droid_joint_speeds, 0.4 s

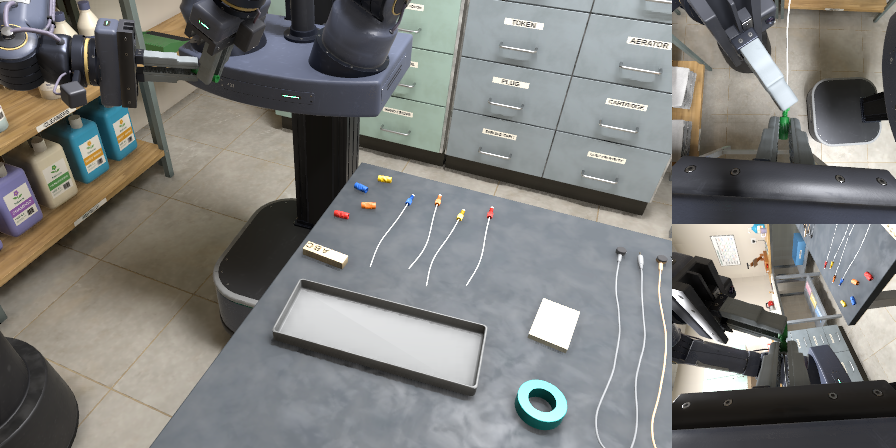R joints 6 59 23 70 -144 -87 -26, 473 42 1046, -53 83 -17, 9 -14 -99, 8. L joints -17 27 -9 89 14 66 86, 474 78 1050, -6 -47 -88, -99 13 0, 11. Torso joints 517. Camera 1110 507 1399, -71 -27 -65, -35 94 0

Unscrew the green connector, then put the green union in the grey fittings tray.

[-0.63, -0.70, -0.69, 0.46, -0.19, 0.67, -1.31, 1.00, 0.00, 0.00, 0.00, 0.00, 0.00, 0.00, 0.00, 1.00, 0.001]
